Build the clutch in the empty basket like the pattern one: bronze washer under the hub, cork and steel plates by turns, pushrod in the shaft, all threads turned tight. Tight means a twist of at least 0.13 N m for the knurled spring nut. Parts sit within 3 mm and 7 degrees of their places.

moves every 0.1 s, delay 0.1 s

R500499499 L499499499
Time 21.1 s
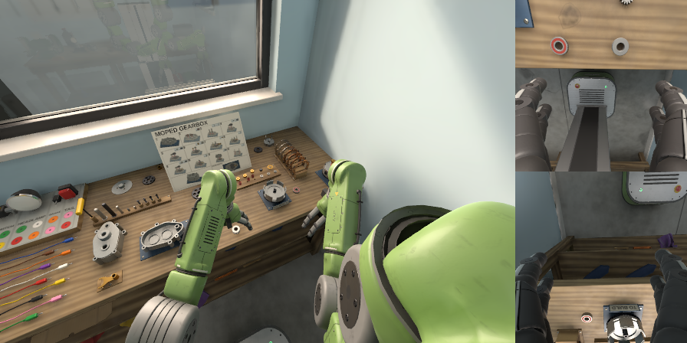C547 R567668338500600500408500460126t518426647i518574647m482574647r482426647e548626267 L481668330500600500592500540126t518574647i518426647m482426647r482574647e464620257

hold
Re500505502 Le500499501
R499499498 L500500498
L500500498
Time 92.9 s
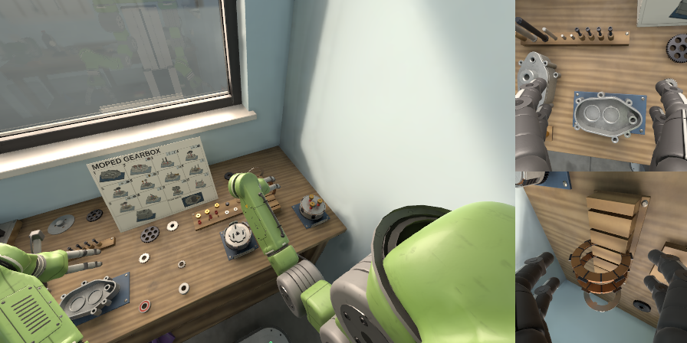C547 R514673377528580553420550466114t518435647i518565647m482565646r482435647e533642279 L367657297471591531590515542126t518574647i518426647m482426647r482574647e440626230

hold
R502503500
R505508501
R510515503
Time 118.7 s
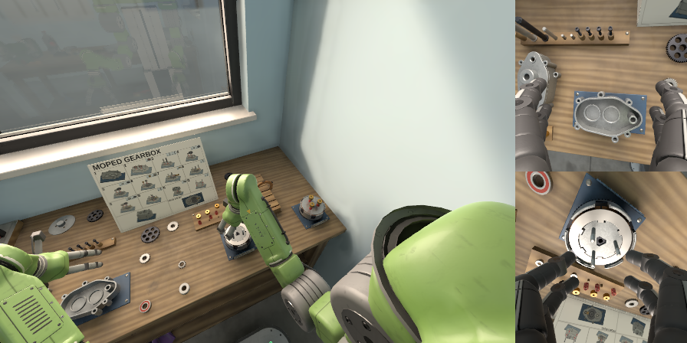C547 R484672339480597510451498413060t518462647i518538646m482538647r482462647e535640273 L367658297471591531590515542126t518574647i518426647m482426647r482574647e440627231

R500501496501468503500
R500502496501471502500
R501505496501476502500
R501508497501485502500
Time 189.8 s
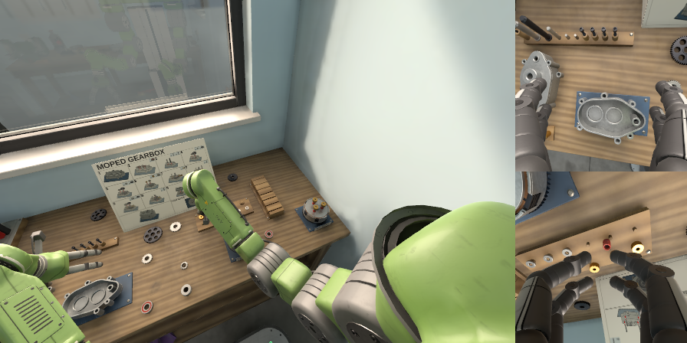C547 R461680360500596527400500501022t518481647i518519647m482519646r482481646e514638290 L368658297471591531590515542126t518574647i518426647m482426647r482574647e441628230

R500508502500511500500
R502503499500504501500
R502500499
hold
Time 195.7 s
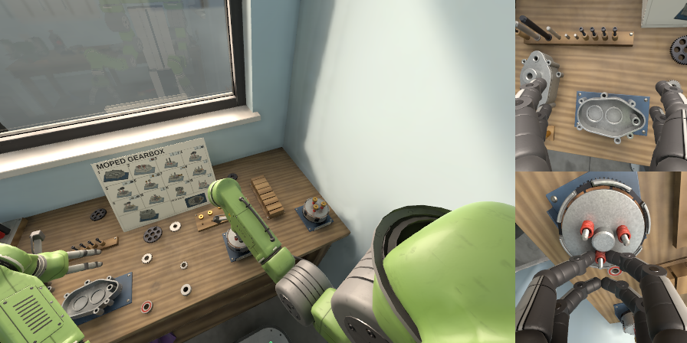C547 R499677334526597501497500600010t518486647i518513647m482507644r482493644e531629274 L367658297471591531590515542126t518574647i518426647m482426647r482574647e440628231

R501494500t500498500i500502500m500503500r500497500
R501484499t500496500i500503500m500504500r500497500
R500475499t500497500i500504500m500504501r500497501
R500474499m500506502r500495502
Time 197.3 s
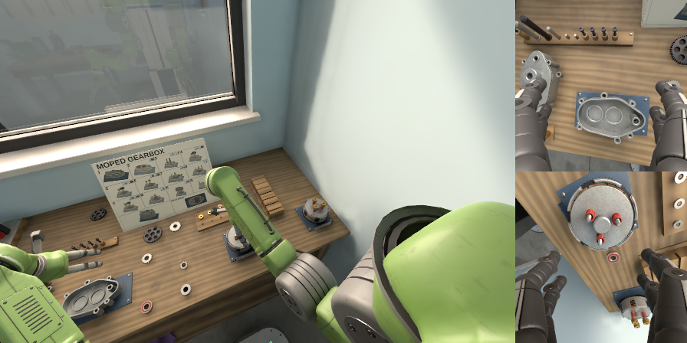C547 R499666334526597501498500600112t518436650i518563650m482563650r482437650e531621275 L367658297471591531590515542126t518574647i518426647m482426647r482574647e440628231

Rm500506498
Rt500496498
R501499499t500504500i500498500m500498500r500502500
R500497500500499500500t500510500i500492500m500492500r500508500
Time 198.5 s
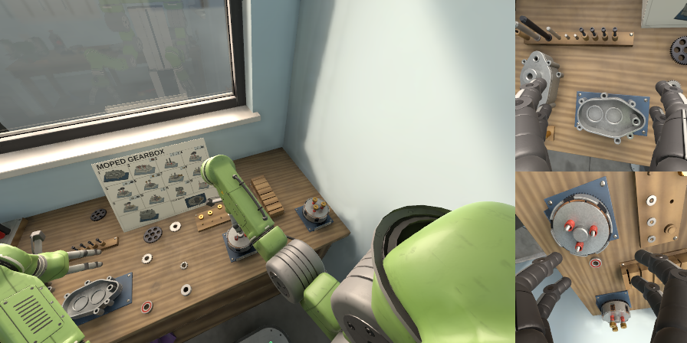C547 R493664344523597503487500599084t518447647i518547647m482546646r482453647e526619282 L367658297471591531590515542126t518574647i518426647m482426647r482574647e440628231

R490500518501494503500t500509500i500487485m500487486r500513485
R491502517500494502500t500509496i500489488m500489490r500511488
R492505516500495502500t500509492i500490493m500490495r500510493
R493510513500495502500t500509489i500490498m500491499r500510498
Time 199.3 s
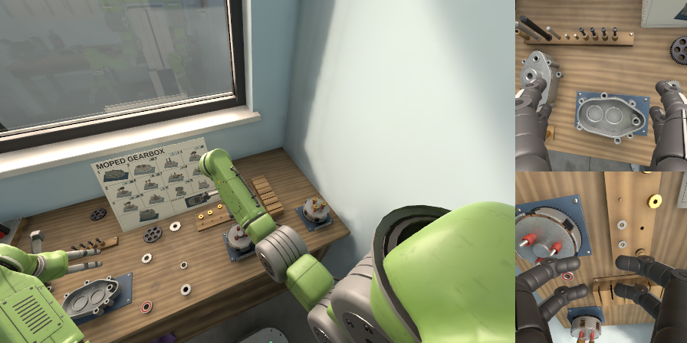C547 R486671357517598504473500596035t518471631i518523631m482522631r482477630e520621292 L367657297471591531590515542126t518574647i518426647m482426647r482574647e440628231

R495516509500497502500t500500499i500497499m500497499r500503499
R495517510500496501500t500500499i500494498m500494498r500506498
R495517510501496501500t500501500i500500499m500501500r500500501
R495517509501497502500t500504499i500498499m500499499r500502499
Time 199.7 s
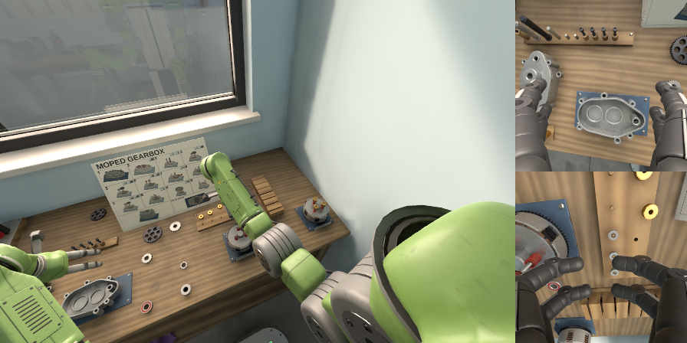C547 R483678362515599505468501595028t518475630i518519630m482518630r482482629e518624295 L367657297471591531590515542126t518574647i518426647m482426647r482574647e440628231

R495517509500497502500t500503500i500503501m500503501r500497501
R496516507
R498513505500498501500
R500508502
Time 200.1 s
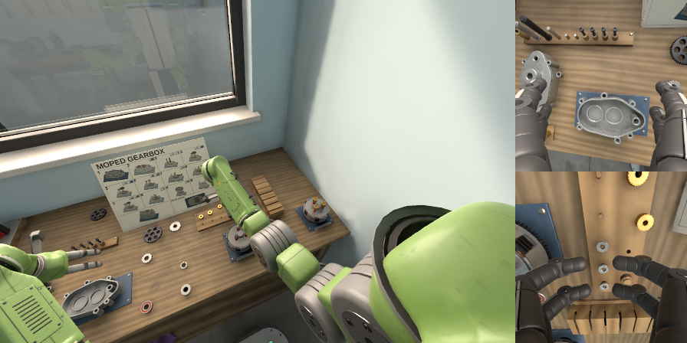C547 R481685365514599505465500594027t518478630i518521630m482521630r482479630e517626298 L368657297471591531590515542126t518574647i518426647m482426647r482574647e440628230

R501503500
hold
hold
hold
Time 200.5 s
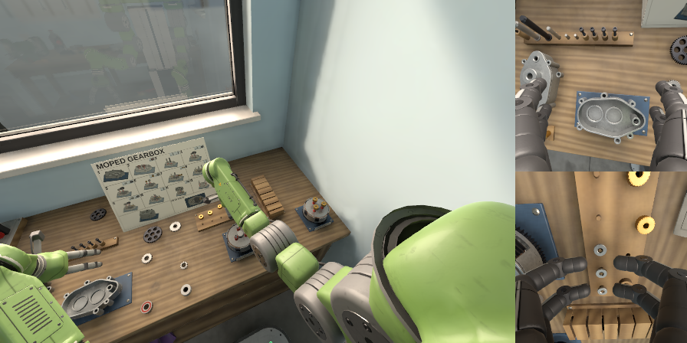C547 R481687366513599505464500593027t518478630i518521631m482521630r482479631e517627299 L368657297471591531590515542126t518574647i518426647m482426647r482574647e440628230

R501503499
R501508500
R501513500
R501514500
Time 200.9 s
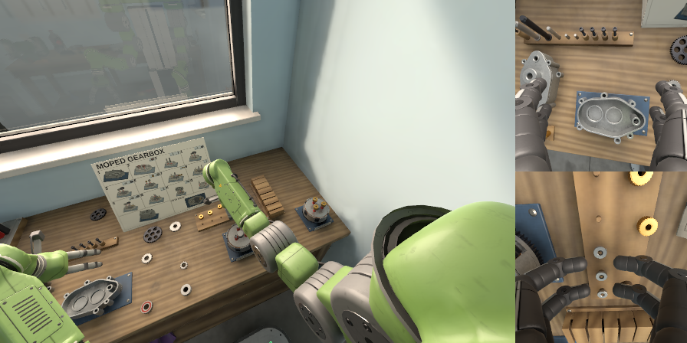C547 R481690366513599505464500593027t518478630i518521631m482521630r482479631e517628299 L368657297471591531590515542126t518574647i518426647m482426647r482574647e440628230

R501511499
R501505499
hold
hold
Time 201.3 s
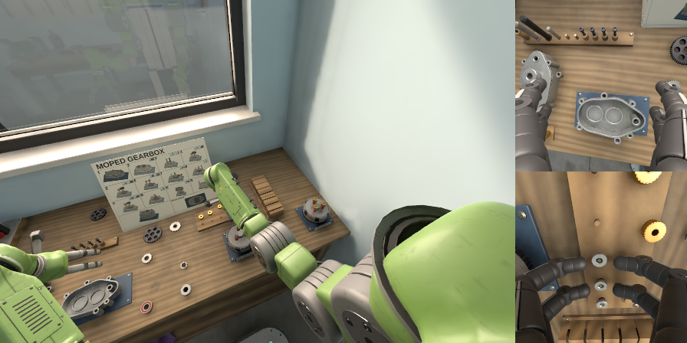C547 R481693366513599505464500593027t518478630i518521631m482521630r482479631e517629299 L368657297471591531590515542126t518574647i518426647m482426647r482574647e440628230

Rt500504500i500497500m500497500r500503500
Rt500506500i500495500m500495500r500505500
Ri500495500r500505500
Rt500503500i500495500m500495500r500505500
Rt500502500i500496500m500496500r500504500
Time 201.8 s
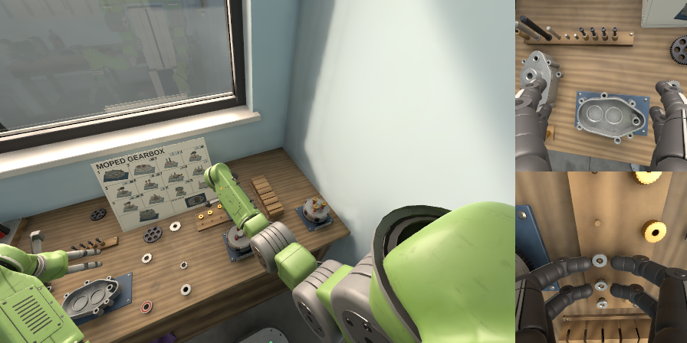C547 R481693366513599505464500593018t518483630i518517631m482517630r482483631e517629299 L368657297471591531590515542126t518574647i518426647m482426647r482574647e440628230

Rt500502500
Rt500499500m500499500
Rt500501499i500496498m500496498r500504498
R501499499t500503498i500494497m500494497r500506497
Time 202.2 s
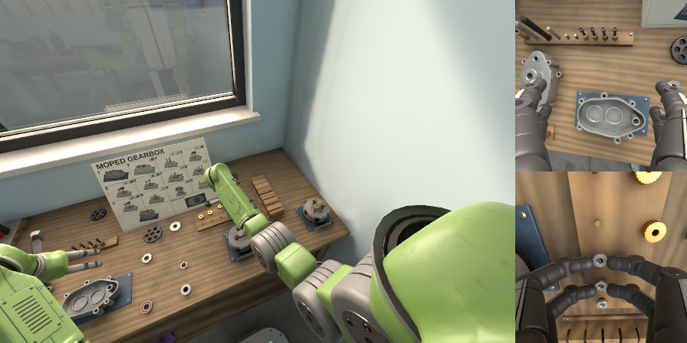C547 R481693366513599505464500593013t518484630i518513631m482514630r482487631e517629299 L368657297471591531590515542126t518574647i518426647m482426647r482574647e440628230

R501496499t500503499m500495498
R501492498t500503499i500495498m500497499
R504483494t500504499m500498500r500502500
R508473488500501500500t500503499m500500501r500500501
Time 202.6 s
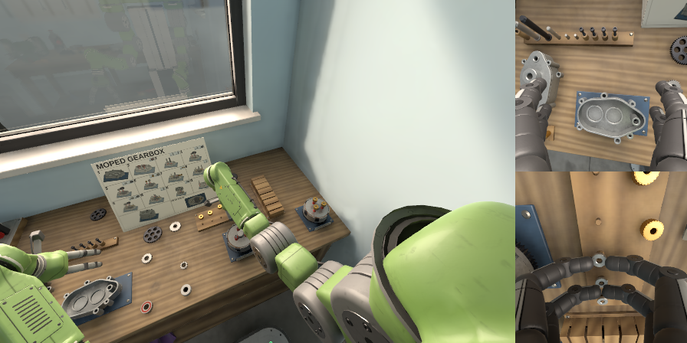C547 R481690365513599505464500593011t518485631i518512630m482508628r482492628e518628298 L368657297471591531590515542126t518574647i518426647m482426647r482574647e440628230

R514463479500502500500i500497499m500501501r500499501
R520459470500503500500t500502499m500502501r500498501
R525465462500503500500i500498499m500502501r500498501
R528475457499504499500t500501499m500502501r500498501
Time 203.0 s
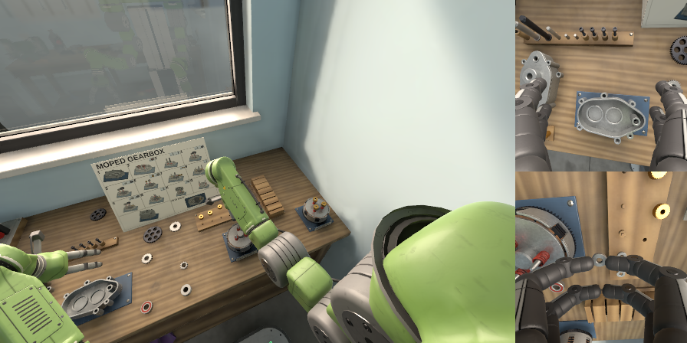C547 R487676356512599506466498594011t518485631i518512630m482509629r482491629e522628291 L368657297471591531590515542126t518574647i518426647m482426647r482574647e440628230

R530488455499504499500i500499500
R528497457499504499500
R520503469m500501501r500499501
R511504483
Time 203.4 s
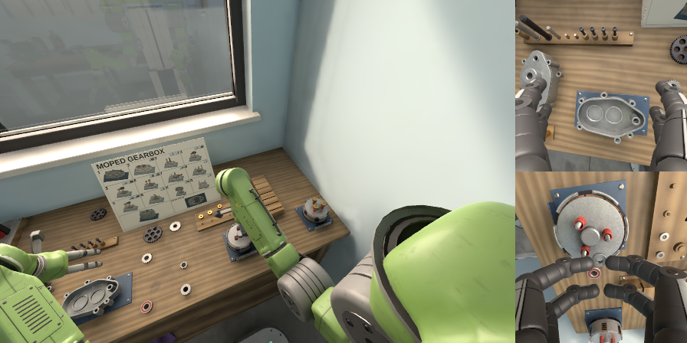C547 R499672337513599505471499596011t518485630i518513631m482510630r482490630e534630273 L367657297471591531590515542126t518574647i518426647m482426647r482574647e440628231

R505503493499501499500
Rm500501500r500499500
hold
hold
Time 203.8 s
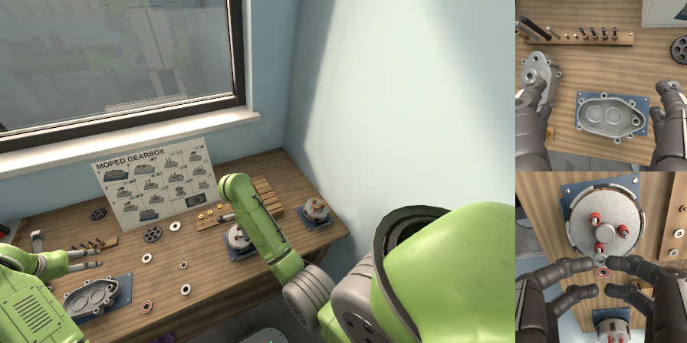C547 R500673335514599504472500596011t518485630i518513631m482511630r482489630e535630272 L367658297471591531590515542126t518574647i518426647m482426647r482574647e440628231

R501501498e501498499
R501502498e501498499
R501505499
R501508499
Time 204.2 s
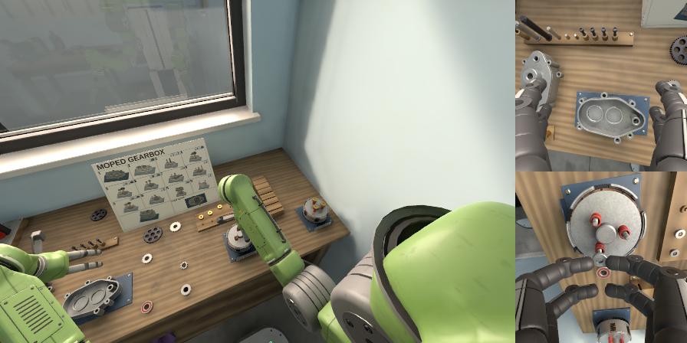C547 R500674335514599504472500596011t518485630i518513631m482512630r482489630e535630272 L367658297471591531590515542126t518574647i518426647m482426647r482574647e440628231

R500509499t500500501
R500508499
R501505500
Rt500500499
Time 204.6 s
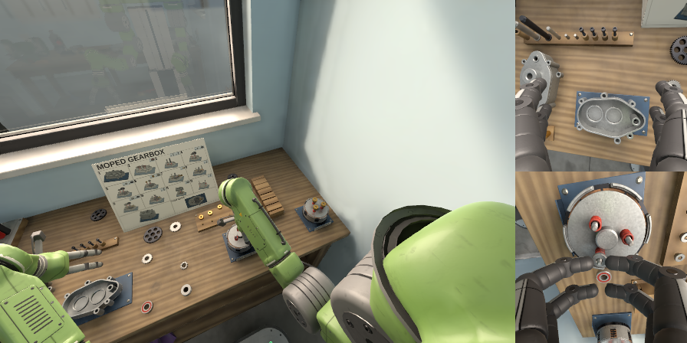C547 R500678335514599504472500596011t518485631i518512631m482512630r482489630e535632271 L367658297471591531590515542126t518574647i518426647m482426647r482574647e440628231

R501500499
hold
hold
hold
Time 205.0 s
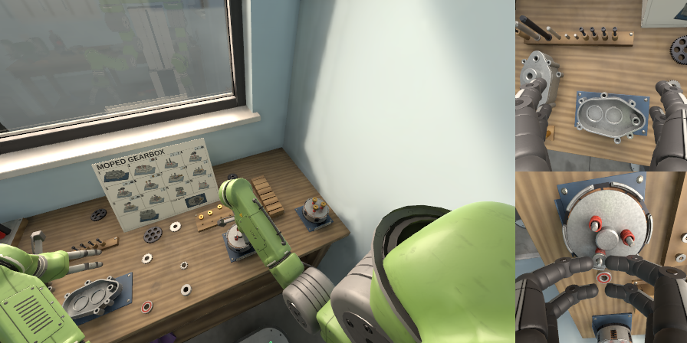C547 R500678335514599504472500596011t518485630i518512631m482512630r482489630e535633271 L367658297471591531590515542126t518574647i518426647m482426647r482574647e440628231

Ri500500499m500501500r500499500
Rt500498500i500504499m500505500r500495500
R501496499t500494501i500508500m500508500r500491500
R500492501501498500500t500494500i500509500m500509500r500491500
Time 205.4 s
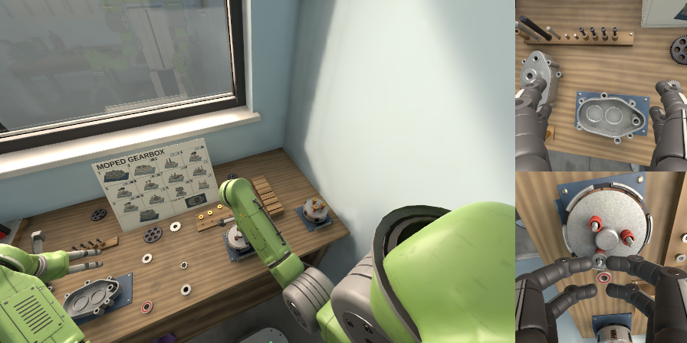C547 R500678335514599504472500596014t518484630i518514630m482514630r482486630e535633271 L367658297471591531590515542126t518574647i518426647m482426647r482574647e440628231

R497488512500490500500m500506500
R493487525500479500500i500503500
R486491542500464500500
R481500554500452500500
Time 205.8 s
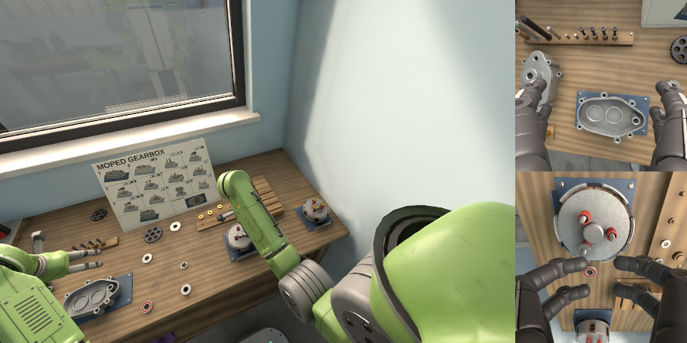C547 R497674343512599507452500588027t518478630i518521630m482521630r482479630e533630275 L367658298471591531590515542126t518574647i518426647m482426647r482574647e440628231

R479513558500449500500
R480524554500451501500
R484529542501460501500e489498528
R489527530502471502500e493498520
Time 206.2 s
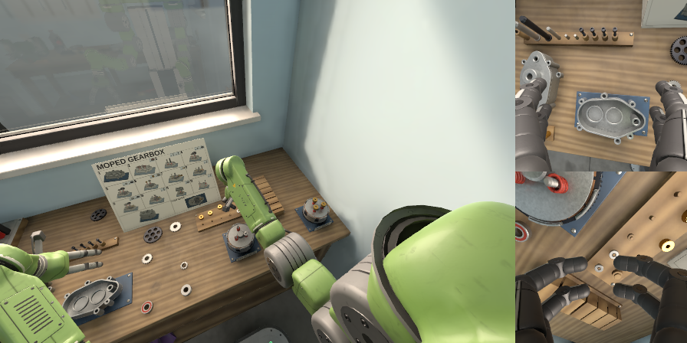C547 R489681366506599512407501535027t518478630i518521630m482522630r482478630e525627290 L368658297471591531590515542126t518574647i518426647m482426647r482574647e440628230

R494519516502484501500
R498509506501493501500
R500503500
R501501499
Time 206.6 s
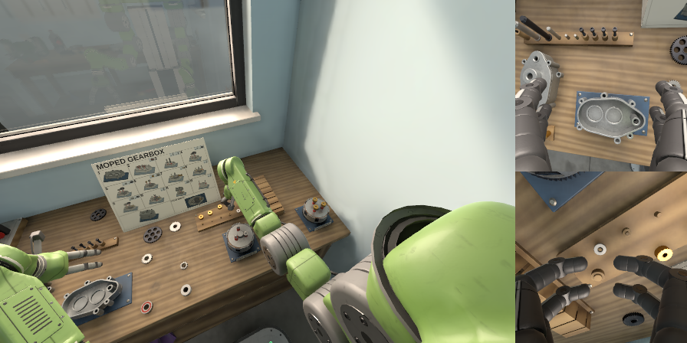C547 R486687372502599513401500515027t518478630i518521630m482522630r482478630e523626297 L367658297471591531590515542126t518574647i518426647m482426647r482574647e440628230

hold
hold
R501504499
R501508499
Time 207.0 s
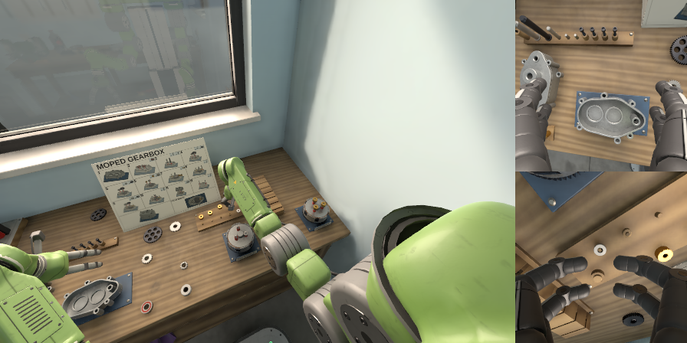C547 R486688372502599514401500515027t518478630i518521630m482522630r482478630e523627296 L367658297471591531590515542126t518574647i518426647m482426647r482574647e440628230

R501512500
R501514500
R501511499
R501505499
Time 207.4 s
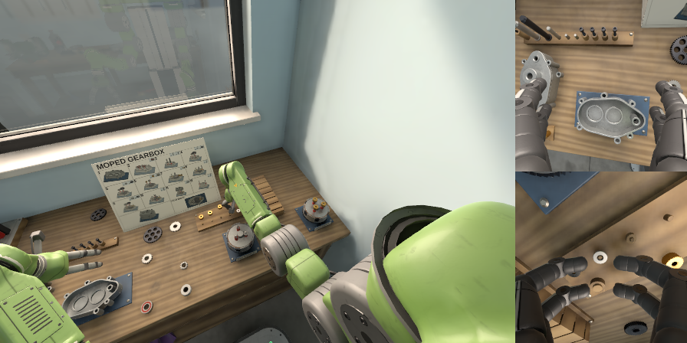C547 R486693372502599513401500515027t518478630i518521630m482522630r482478630e523628297 L367658297471591531590515542126t518574647i518426647m482426647r482574647e440628230

hold
hold
hold
Rt500507500i500495500m500495500r500505500
hold
